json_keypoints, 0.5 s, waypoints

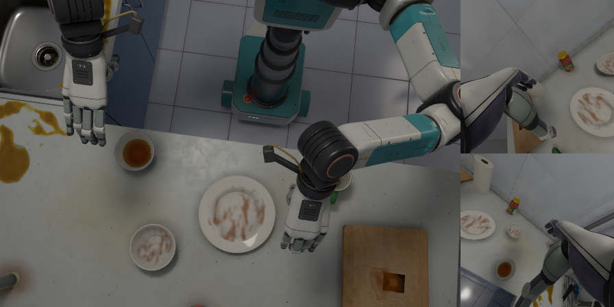R 426 -363 420, 0 0 -100, 100 0 0, 93, tips 15 -37 105, 21 130 99, 4 128 106, -13 129 103, -32 123 78. L 597 17 368, 0 0 -100, -100 0 0, 93, tips 15 10 122, 21 -103 119, 4 -105 123, -13 -106 119, -28 -102 98. Camera 614 -107 1157, -16 -1 -99, -13 99 1
{"right": {"points": [426.2, -363.2, 539.8, 369.6, -363.2, 419.9, 482.7, -363.2, 419.8], "thumb": [14.7, -36.8, 105.2], "index": [21.4, 129.9, 99.4], "middle": [3.8, 128.4, 105.7], "ring": [-12.7, 129.3, 102.7], "little": [-32.1, 123.0, 78.0]}, "left": {"points": [597.5, 17.5, 487.5, 540.9, 17.4, 367.5, 654.0, 17.4, 367.5], "thumb": [15.0, 9.7, 122.0], "index": [21.2, -103.4, 119.1], "middle": [4.0, -104.9, 122.9], "ring": [-12.5, -105.6, 119.4], "little": [-28.4, -101.5, 98.4]}}

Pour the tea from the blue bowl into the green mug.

{"right": {"points": [428.5, -365.0, 523.8, 371.9, -364.9, 403.9, 485.0, -364.9, 403.8], "thumb": [14.6, -31.9, 108.0], "index": [21.2, 125.1, 103.9], "middle": [3.8, 125.7, 108.0], "ring": [-12.7, 126.3, 104.6], "little": [-30.4, 119.8, 81.9]}, "left": {"points": [591.7, 30.8, 487.5, 535.1, 30.8, 367.5, 648.2, 30.8, 367.5]}}
